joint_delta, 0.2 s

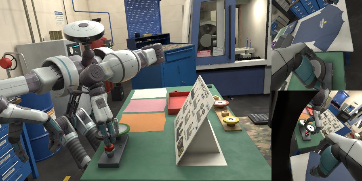R joints -11 94 54 80 127 -93 -73, 583 -656 227, 0 -1 -100, 32 95 -1, 58, tips 21 18 154, 30 97 155, 6 97 155. L joints 130 -8 -91 92 74 -83 72, 565 -365 131, -16 16 -97, -86 46 22, 76, tips 22 -4 154, 30 -102 155, 6 -99 154. Torso joints 379. Base. Camera 1184 -946 546, -57 77 -28, 82 57 -11

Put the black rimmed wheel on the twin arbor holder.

R500500500500500500500501t500500500i500500500m500500500 L497500497502496501502485t501479500i500515499m500504499 B500500500
